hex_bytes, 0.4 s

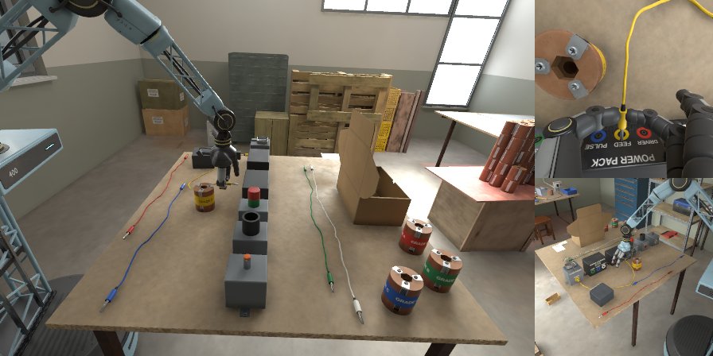R -150 508 906, 0 100 8, 7 -8 99, 5, tips 0 -17 157, 30 94 176, 0 12 159, -30 95 176. Base. Camera 1360, 2 46 89, 100 -4 0

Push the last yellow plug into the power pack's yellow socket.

7BD7E895B7FD818764FFF800800800800800800800800800800800800800800800
